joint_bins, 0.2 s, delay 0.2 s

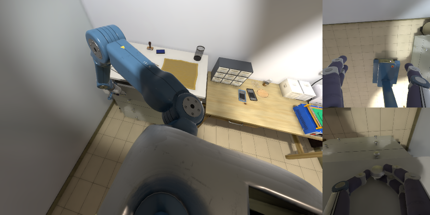R joints 112 20 81 -55 -31 24, 574 -441 58, 4 -35 -94, 99 10 0, 20, tips 0 -20 144, 12 24 147, -12 12 144. L joints 133 0 62 0 -71 90, 660 225 344, 0 0 -100, 0 -100 0, 126, tips 0 75 145, 12 -74 147, -12 -74 147. Torso joints 684. Camera 101 -63 746, 17 -47 -86, -93 -36 2

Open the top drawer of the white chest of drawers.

132 110 139 146 136 129 11 128 128 128 128 128 128 128 128 128 128 128 128 128 128 128 255 128 128 128 128 128 128 128 128 128 128
